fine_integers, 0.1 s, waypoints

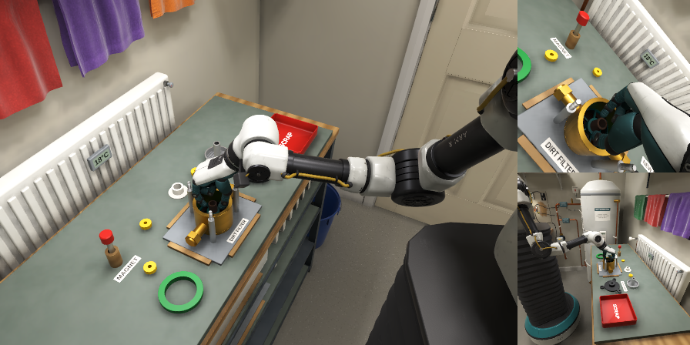R 471 -383 87, 0 0 -100, 100 -9 0, 14, tips 15 27 124, 15 68 125, 7 44 75, -10 40 66, -21 39 60. Base. Camera 336 234 756, 3 -74 -67, -100 -6 2
47086,-38305,8693,23117,21202,25,1421,1506,2657,12422,1499,6760,12531,662,4396,7453,-971,4008,6644,-2131,3905,6007,0,0,0

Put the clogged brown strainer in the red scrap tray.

47099,-38287,8682,23201,21201,41,630,1507,3171,12421,1504,6114,12531,657,4395,7462,-984,3950,6555,-2091,3975,5965,-1,3,3
